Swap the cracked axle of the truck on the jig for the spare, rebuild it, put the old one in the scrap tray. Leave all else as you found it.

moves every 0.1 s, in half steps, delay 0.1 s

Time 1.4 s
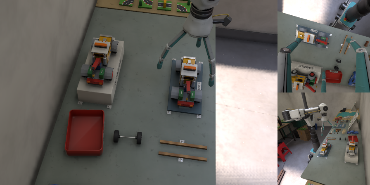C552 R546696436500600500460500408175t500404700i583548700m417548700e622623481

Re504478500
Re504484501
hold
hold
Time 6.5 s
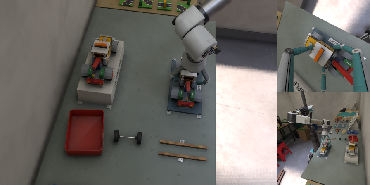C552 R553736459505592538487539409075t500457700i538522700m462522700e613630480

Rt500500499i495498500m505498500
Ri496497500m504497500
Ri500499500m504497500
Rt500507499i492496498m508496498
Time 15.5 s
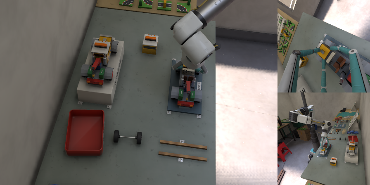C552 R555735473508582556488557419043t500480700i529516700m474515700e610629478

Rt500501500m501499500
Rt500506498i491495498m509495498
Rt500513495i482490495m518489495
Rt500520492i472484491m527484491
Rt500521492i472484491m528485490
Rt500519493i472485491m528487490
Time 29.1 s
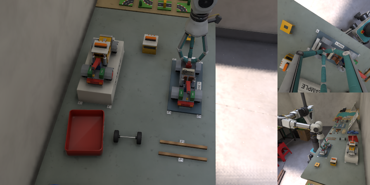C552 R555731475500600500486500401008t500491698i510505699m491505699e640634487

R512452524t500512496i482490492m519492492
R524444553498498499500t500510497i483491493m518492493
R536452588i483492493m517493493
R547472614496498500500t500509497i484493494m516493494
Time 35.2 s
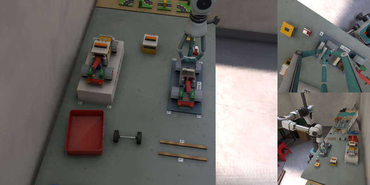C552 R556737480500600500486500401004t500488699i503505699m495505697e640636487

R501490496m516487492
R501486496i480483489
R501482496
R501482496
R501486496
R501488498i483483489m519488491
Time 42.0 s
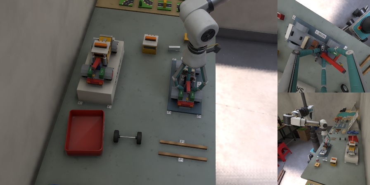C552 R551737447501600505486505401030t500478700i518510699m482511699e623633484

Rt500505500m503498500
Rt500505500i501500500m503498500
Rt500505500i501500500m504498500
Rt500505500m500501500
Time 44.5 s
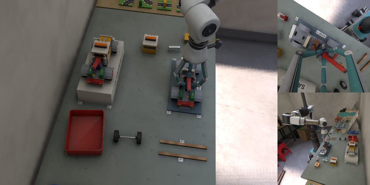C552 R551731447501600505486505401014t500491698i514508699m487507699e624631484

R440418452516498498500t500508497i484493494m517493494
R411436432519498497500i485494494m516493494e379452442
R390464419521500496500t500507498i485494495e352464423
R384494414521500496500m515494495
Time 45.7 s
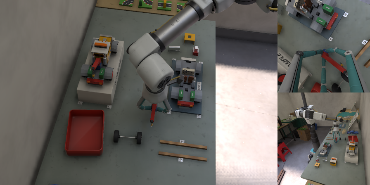C552 R521741426506595531487532406015t500490698i515509699m487507699e579633455

Rt500502500i496499499m504498499
R501510498t500499500i501500500m499500500
Ri501501500m499501500
Rt500498500i501501500m499501500
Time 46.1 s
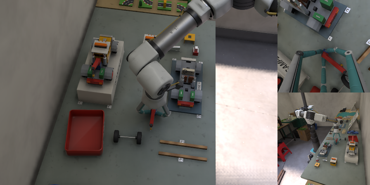C552 R520746426505594532488533406018t500489699i516509699m485508699e578637454

Rt500498500i502501500m498501500
Rt500493500i504503500m496503500
Rt500492500i504502500
Rt500493500i502501500m498501500
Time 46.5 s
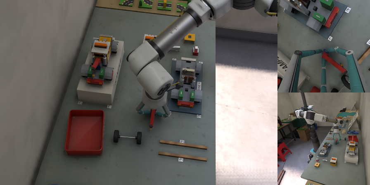C552 R520746427505594532488533406027t500484699i519512699m482510699e578637454

Ri499499500
hold
hold
R501484496
R501466496500502500500t500502500i498499500m502499500e503480503
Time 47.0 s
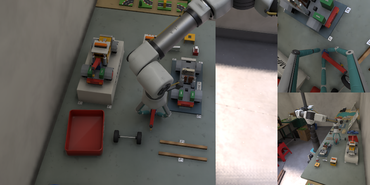C552 R520746427505594532488533406031t500479699i519511699m481511699e578637454

R501434498499504502500t500504500i496498500m504498500e513460512
R502406501497508503500i496498500m504498500e522446520
R507380505491514505500t500501500i498499500
R513364512486520507500t500505499i493496498m507496498
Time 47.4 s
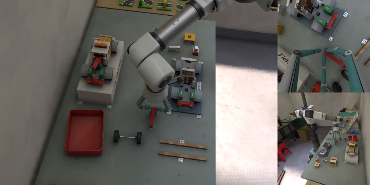C552 R520737427505595531485532406023t500482699i515509699m485509699e579632455

R526360526484524508500t500500501i499499500m501500500
R539366542483526510500t500504499i495497498m505497498
R561390563484526508500t500499501i503501501m497502501
R577418583482528508500
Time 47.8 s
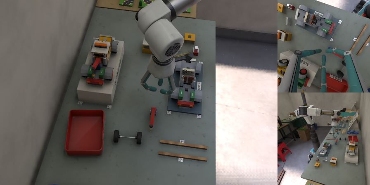C552 R524716431503597523472523407014t500485699i511507698m489506698e589622463

R590452599483528506500e642498587
R595484605483528506500e646512581
R593522600483528506500
R586556591483528506500
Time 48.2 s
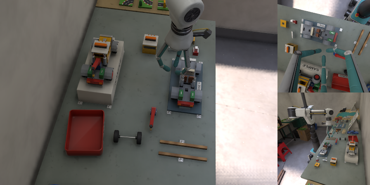C552 R537709445502599513458513410020t500484700i514508699m486508699e610620476

R567588570481528505500
R546608551483526504500
R526610528487520501500
R513600512491514501500
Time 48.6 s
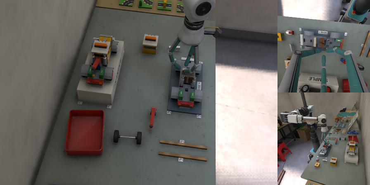C552 R547722456500600503445503416020t500484700i514508699m486508699e627628484

R506576502
R504552500e496520500
R503530499
hold
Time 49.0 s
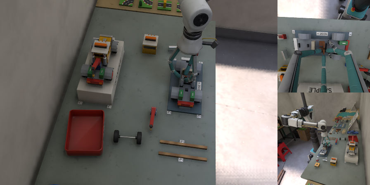C552 R548735457500600500441500419020t500484700i514508699m486508699e628634485

hold
hold
hold
Rt500506500i496498500m504498500
hold
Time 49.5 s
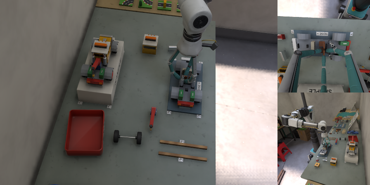C552 R548736457500600500441500419020t500484700i514508699m486508699e627634485

Rt500506500i496498500m504498500
Rt500506500i496498500m504498500
Rt500502499i496498500m504498500
Rt500500499i496498500m504498500
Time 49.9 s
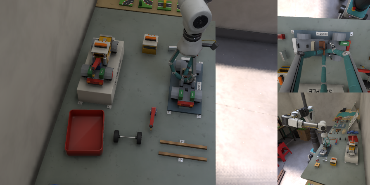C552 R548736457500600500441500419008t500491700i509505699m491506699e627634485

Rt500505498i496498498m504498498
Rt500514496i488493495m512493495
Rt500520493i480488490m520488490
Rt500520492i478485489m522486489
R502494494i478485488
R502492494
R502488494i479485489m521487489
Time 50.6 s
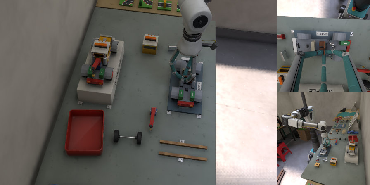C552 R548736457500600500441500419003t500493699i506505699m493504699e627634485

R501484496
R501482496
R501482496
R501486496i479483489m517490492
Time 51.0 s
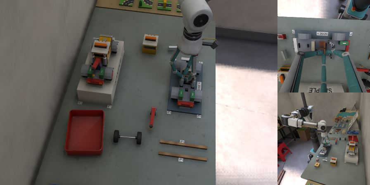C552 R548734457500600500441500419000t500494699i506506699m496503697e628634485

R501486496
R501488498i480482489
hold
Ri480481488
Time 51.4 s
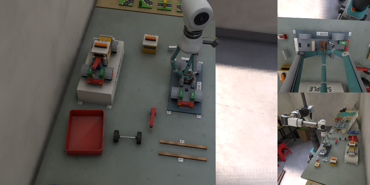C552 R548733457500600500441500419000t500494699i506505699m496503697e628633485

hold
R501498496
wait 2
R501484496t500516494i484482490m514492494
R501468496t500514495i486482491m512494495
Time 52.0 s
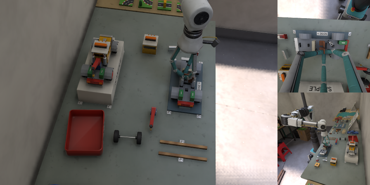C552 R548732457500600500441500419000t500494699i507505699m496503697e628633485

R499436493501496498500t500513495i487483492m510495496
R498412484501492498500t500511497i490486494m506497498
R490398455501486496500t500509497i492489495m503499499
R483402424502482494500t500509497i492490495m502499499e459456484
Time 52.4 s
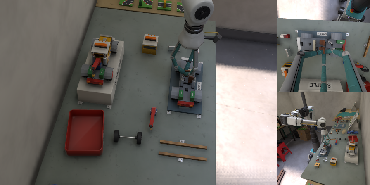C552 R548725456500600500443500418001t500493699i508504699m496503698e629631485

R476426393503478493500e431460474
R470452371504476491500i491490495e407462463
R469476358502476490500m502498499
R469494354501476492500
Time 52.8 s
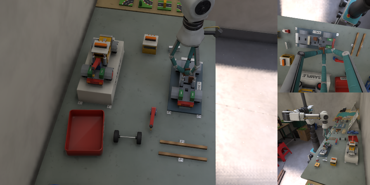C552 R545713443503600501452503413002t500493700i508504699m495504698e620624482

R469516358501478492500i491491495
R471542368500478494500
R478576390500478494500
R481604415499476493500
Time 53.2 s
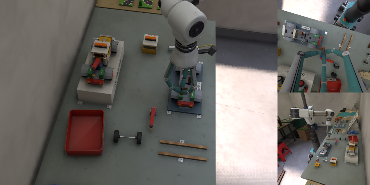C552 R540714422508600503463506407002t500493700i508504699m495504698e602623473

R489622442499478493500m501498500
R493626463500478494500
R497614480500482496500e463558474
R500594489
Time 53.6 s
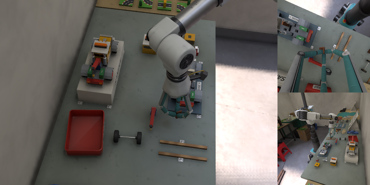C552 R538731411512599504475507404003t500493700i508504698m495504699e590632466

R500566494500492500500
R503546497500496500500t501507497i493493497m501499499
R501524498t500502499i498498499m500499500
Rt500499500i501500500m499500500
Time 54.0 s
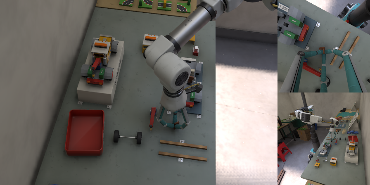C552 R538744410513599505480507402003t500493699i508505699m495504699e587637463

Rt500499500i501500500m499501500
Rt500498500i502500500m498501500
Rt500498500i502501500m497502500
Rt500493500i505503500m495503500
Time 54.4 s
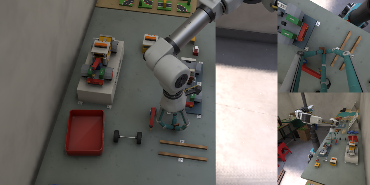C552 R537746410513599505480507402006t500491700i510506699m493504699e587638463

Ri505503500m494503501
Ri503501500
hold
hold
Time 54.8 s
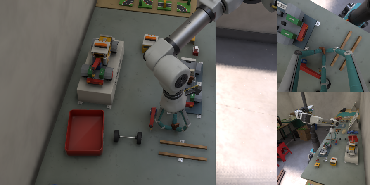C552 R537746410513599505480507402020t500484700i515508699m487508699e587638463

hold
R501484496
R501468498
R503436499499494502500
R504406501497488501500
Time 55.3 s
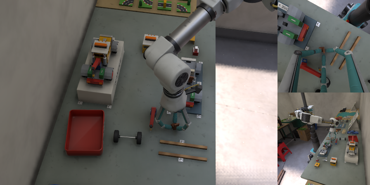C552 R537743410513599505481507402020t500484700i515508699m487508699e587638463

R508380512497482503500
R514368525496476505500
R524374548496472505500
R535390573495470507500
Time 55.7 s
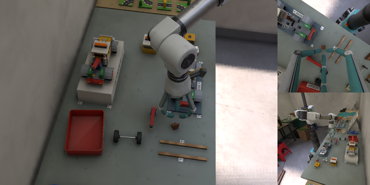C552 R538726412510599504490505401020t500484700i515508699m487508699e592630467

R546420599494470504500e614468565
R554450617496470505500
R559476627496470505500
R559492632496470505500
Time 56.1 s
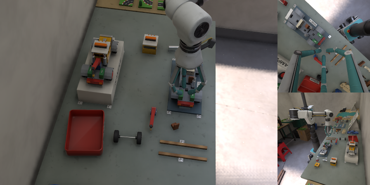C552 R545714427506600502506502400020t500484700i515508699m487508699e607624476

R560510630496468505500
R556530624497470507500
R548562601497470507500
R536588577500472506500e572538520
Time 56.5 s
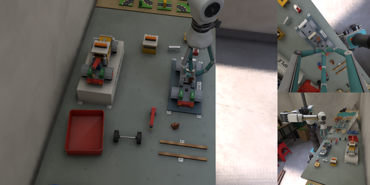C552 R553716447503600500522500402020t500484700i515508699m487508699e628627484

R522596546500478504500
R513592522501484503500
R505570509
R504550501
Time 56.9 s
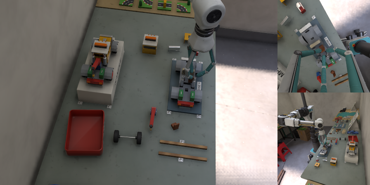C552 R557731455501600500533500406020t500484700i515508699m487508699e636633487

R501528498
hold
hold
hold
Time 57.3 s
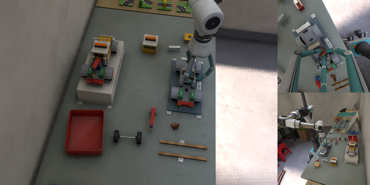C552 R557736455500600500534500406020t500484700i515508699m487508699e635635487

hold
Rt500503500i499500501m502499500
Rt500505500i497498501m504498500
Rt500505500i496498500
Rt500505500i495497500m504498500
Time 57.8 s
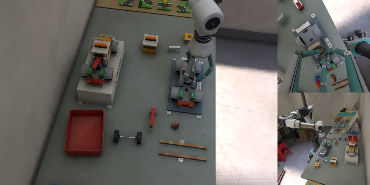C552 R557736455500600500534500406014t500488700i513507700m489506699e635635487

Rt500505500i495497500m504497500
Rt500505500i495498500m504497500
Rt500502499i498499499m502499499
Rt500509496i489494495m511494495
Rt500516493i481489490m519489490
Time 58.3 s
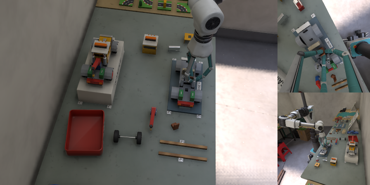C552 R557736455500600500534500406007t500491700i509505700m492505700e635635487

Rt500519492i476486488m524485488
hold
R500494496
R500490496m522485489
R500486496
R500484496
R501482498
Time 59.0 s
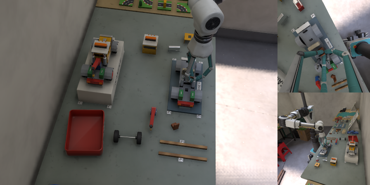C552 R557736455500600500534500406003t500493699i507504699m494505699e635635487

R503486499
R503486499
hold
R501490496
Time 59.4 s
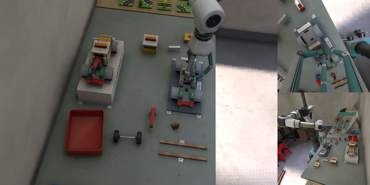C552 R557733455500600500534500406003t500493699i507504699m494505699e636634487

hold
hold
Rm522484488
hold
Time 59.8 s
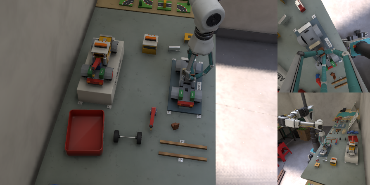C552 R557732455500600500534500406003t500493699i507504699m494505699e636634487

hold
R501486498t500515494i481489491m519486490
R501470496t500514495i483490493m517487492
R500442494499498502500t500513495i485491493m515487492
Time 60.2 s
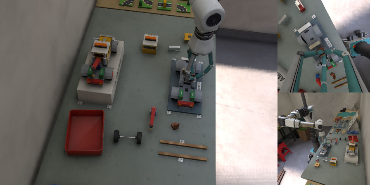C552 R557732455500600500534500406003t500493699i507504699m493505699e636634487

R500420485499496502500t500512496i485491494m514488493
R500412457500492500500t500511496i486492494
R497418423500488500500i487492494m513489493e481468494
R494444392502486501500t500511496i487493495e453466488
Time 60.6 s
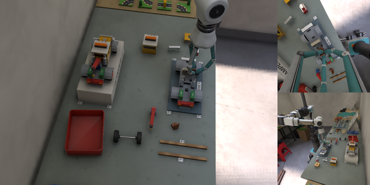C552 R557723454499600500536500407004t500492699i507504699m493504699e637631487

R492468371502486501500i488493495m513489494
R492486359500486500500
R493496357500486500500t500510496
R493512361499486502500
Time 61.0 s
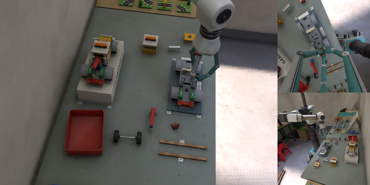C552 R555716436499600501543501410004t500492699i507504699m493504699e628627484

R496532371499486502500
R497566395499486502500e420520470
R497594423499486502500
R500614452500486500500
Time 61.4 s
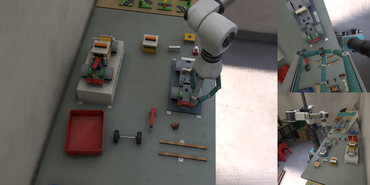C552 R554720416498600501549502413004t500492699i507504699m493504699e613627479

R500618472499486502500
R502604486
R503586493499492502500
R501560496
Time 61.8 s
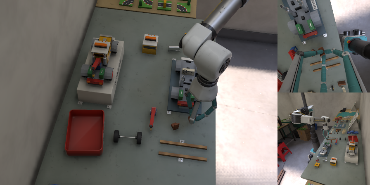C552 R554737411498600501555501417004t500492699i507504699m493504699e605635476

R501540496t500508498i492495497m510492496
R501522496t500503499i497498499m503497499
Rt500499500i501500500m499500500
R501502498t500499500i501501500m499501500
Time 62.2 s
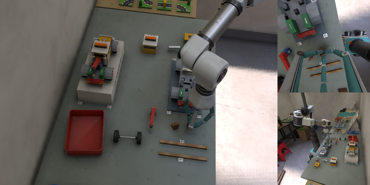C552 R554746410498600500557501418005t500491699i508504699m492504699e604639476

Rt500498500i501501500m499501500
Rt500498500i502501500m498501500
Rt500495500i504502500m495502500
Ri504502500
Rt500497500i503502500m497502500
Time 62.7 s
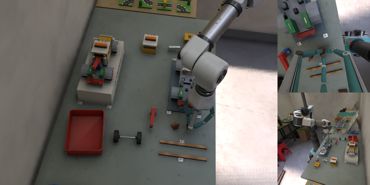C552 R554746410498600500557502418013t500487699i511506699m489506700e604639476

Ri502501500
Rt500499500
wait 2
R501486498e504488501
R501468498t500497500i503502500m497502500
